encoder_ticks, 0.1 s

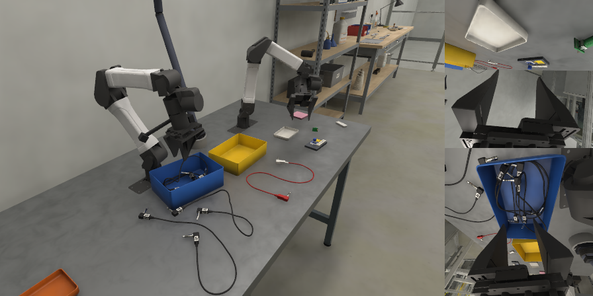R joints 14 -36 123 82 84 -69, 200 -288 994, 16 15 -98, -98 13 -14, 54. L joints -40 5 115 66 39 -96, 333 390 933, 44 -64 -63, 81 59 -3, 75. Camera 826 -844 1474, -55 69 -48, 79 62 -1
2210,1641,3449,2978,3005,1268,54,1598,2110,3351,2803,2492,959,75

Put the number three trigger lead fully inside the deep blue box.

2222,1686,3434,2965,3024,1464,49,1598,2110,3351,2803,2492,959,75
